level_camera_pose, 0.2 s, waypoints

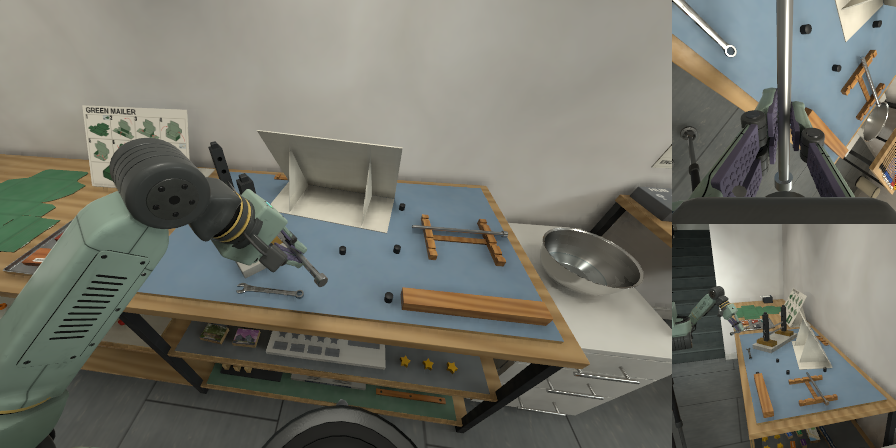R -75 336 311, 38 83 41, 65 -55 52, 10. Base. Camera 561, 0 66 75, 100 0 0
R481584328538583541565445552010 B500500500

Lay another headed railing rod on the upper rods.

R476584326540582542566443549000
